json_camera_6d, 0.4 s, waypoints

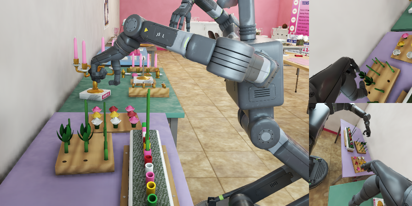R 143 -358 1547, -3 96 29, -53 23 -81, 96, tips 15 -12 123, 21 106 124, 4 106 125, -13 107 122, -28 104 102. L -165 -58 1011, -12 95 27, 95 19 -25, 16, tips 17 -25 106, 17 -69 108, 6 -43 74, -10 -41 66, -22 -39 59. Base. Camera 501, 3 -96 -29
{"right": {"position": [0.143, -0.358, 1.547], "rotation": [0.847, 0.178, -0.501, -0.531, 0.234, -0.814], "gripper": 0.096, "thumb": [0.015, -0.012, 0.123], "index": [0.021, 0.106, 0.124], "middle": [0.004, 0.106, 0.125], "ring": [-0.013, 0.107, 0.122], "little": [-0.028, 0.104, 0.102]}, "left": {"position": [-0.165, -0.058, 1.011], "rotation": [0.287, -0.231, 0.930, 0.950, 0.191, -0.246], "gripper": 0.016, "thumb": [0.017, -0.025, 0.106], "index": [0.017, -0.069, 0.108], "middle": [0.006, -0.043, 0.074], "ring": [-0.010, -0.041, 0.066], "little": [-0.022, -0.039, 0.059]}, "base": [0.000, 0.000, 0.000]}

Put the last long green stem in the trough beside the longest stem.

{"right": {"position": [0.142, -0.358, 1.548], "rotation": [0.847, 0.178, -0.501, -0.531, 0.234, -0.814], "gripper": 0.096, "thumb": [0.015, -0.012, 0.123], "index": [0.021, 0.106, 0.124], "middle": [0.004, 0.106, 0.125], "ring": [-0.013, 0.107, 0.122], "little": [-0.028, 0.104, 0.102]}, "left": {"position": [-0.234, -0.034, 1.049], "rotation": [0.126, -0.282, 0.951, 0.984, 0.160, -0.083], "gripper": 0.017, "thumb": [0.017, -0.025, 0.106], "index": [0.017, -0.068, 0.108], "middle": [0.006, -0.044, 0.073], "ring": [-0.010, -0.041, 0.066], "little": [-0.022, -0.039, 0.059]}, "base": [0.000, 0.000, 0.000]}
